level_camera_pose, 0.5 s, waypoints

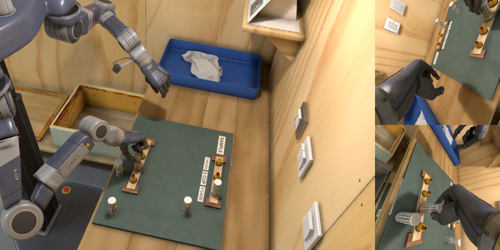R -91 903 725, 32 93 -19, 53 -1 85, 10, tips 15 28 124, 15 62 125, 7 44 70, -10 40 62, -21 40 56. L -30 831 993, 22 95 24, -73 0 68, 11, tips 15 -29 124, 15 -65 125, 7 -43 74, -9 -40 66, -22 -39 60. Base. Camera 996, 7 71 70, 100 -10 0
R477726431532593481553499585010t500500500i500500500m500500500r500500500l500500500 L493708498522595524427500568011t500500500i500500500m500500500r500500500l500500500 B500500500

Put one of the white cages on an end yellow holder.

R477725431532593481553499585000t501514496i502486495m500500494r500501495l500501496 Li499501500l500499499
